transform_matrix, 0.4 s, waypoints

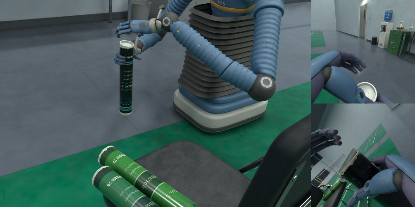R 687 -6 501, 17 98 7, 98 -17 -4, 65, tips 10 3 144, 22 85 141, 6 81 142, -10 87 137. L 687 -32 618, 1 -79 -62, -96 16 -22, 92, tips 15 12 141, 23 -95 143, 6 -95 142, -10 -96 137. Camera 1385 1251 1080, -49 -71 -50, -84 53 7
right matrix: 0.024 0.984 0.175 0.687 -0.074 -0.173 0.982 -0.006 0.997 -0.036 0.068 0.501; gripper: 0.065; thumb: 0.010 0.003 0.144; index: 0.022 0.085 0.141; middle: 0.006 0.081 0.142; ring: -0.010 0.087 0.137
left matrix: -0.275 -0.961 0.014 0.687 -0.597 0.160 -0.786 -0.032 0.753 -0.224 -0.618 0.618; gripper: 0.092; thumb: 0.015 0.012 0.141; index: 0.023 -0.095 0.143; middle: 0.006 -0.095 0.142; ring: -0.010 -0.096 0.137

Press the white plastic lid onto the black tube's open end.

right matrix: 0.023 0.984 0.175 0.687 -0.071 -0.173 0.982 -0.006 0.997 -0.035 0.066 0.501; gripper: 0.049; thumb: 0.011 0.013 0.145; index: 0.021 0.075 0.141; middle: 0.007 0.080 0.142; ring: -0.011 0.085 0.137
left matrix: -0.551 -0.830 -0.085 0.681 -0.691 0.511 -0.511 -0.022 0.467 -0.223 -0.856 0.618; index: 0.024 -0.095 0.142; middle: 0.006 -0.096 0.142; ring: -0.010 -0.095 0.137
